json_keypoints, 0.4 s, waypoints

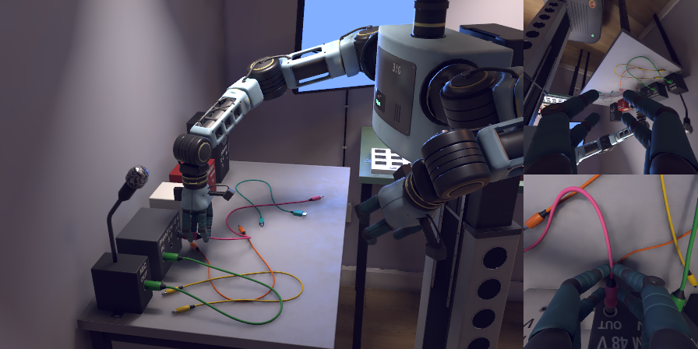R 529 -124 58, 0 0 -100, 29 96 0, 0, tips 18 -7 132, 19 10 132, -19 14 130, -19 -13 130. L 248 313 294, 11 -66 -74, 99 17 0, 31, tips 19 24 131, 19 -23 131, -19 -23 131, -19 24 131. Base. Camera 549 1014 717, -14 -90 -41, -99 16 -2
{"right": {"points": [529.3, -124.5, 177.6, 526.1, -133.5, 57.6, 532.0, -114.3, 57.7], "thumb": [18.5, -6.8, 131.7], "index": [18.6, 9.6, 131.8], "middle": [-18.6, 14.3, 130.2], "ring": [-18.6, -13.5, 130.1]}, "left": {"points": [234.7, 392.5, 383.5, 273.1, 317.6, 294.3, 223.0, 309.2, 294.2], "thumb": [18.6, 23.5, 130.8], "index": [18.6, -23.4, 130.8], "middle": [-18.6, -23.2, 130.7], "ring": [-18.6, 23.5, 131.0]}, "base": [0.0, 0.0, 0.000]}

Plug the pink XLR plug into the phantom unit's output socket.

{"right": {"points": [536.7, -126.9, 177.1, 533.8, -136.0, 57.1, 539.7, -116.9, 57.2], "thumb": [18.4, 20.8, 114.0], "index": [18.6, -29.1, 103.0], "middle": [-18.6, -20.6, 107.2], "ring": [-18.6, 21.1, 107.3]}, "left": {"points": [234.4, 392.4, 383.6, 272.9, 317.6, 294.4, 222.9, 309.2, 294.3], "thumb": [18.5, 23.5, 130.8], "index": [18.6, -24.2, 130.7], "middle": [-18.6, -24.0, 130.7], "ring": [-18.6, 24.3, 130.7]}}
